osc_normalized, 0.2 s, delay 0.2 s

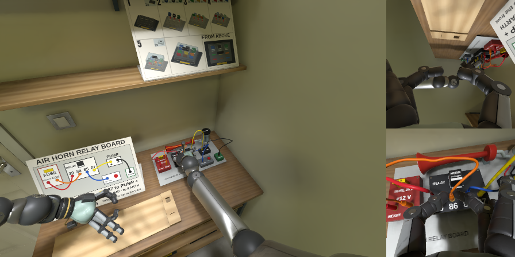R 740 -55 79, 78 10 -62, 13 -99 1, 8, tips 0 -12 143, 23 87 141, 0 13 146, -23 78 145. L 449 217 187, 20 -72 -67, 97 26 1, 21, tips 0 20 129, 23 -103 129, 0 -19 130, -23 -103 129. Base. Camera 139 -13 792, 75 -14 -64, -18 -98 0

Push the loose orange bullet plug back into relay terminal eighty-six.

[0.000, -0.001, -0.003, 0.000, 0.000, 0.000, 0.79, 0.000, -0.025, 0.013, 0.000, 0.040, -0.030, 0.000, 0.000, 0.000, 0.000, 0.052, -0.030, 0.000, 0.000, 0.000, 0.000, 0.000, 0.000, 0.67, 0.000, 0.000, 0.000, 0.000, 0.000, 0.000, 0.000, 0.000, 0.000, 0.000, 0.000, 0.000, 0.000, 0.000, 0.000]
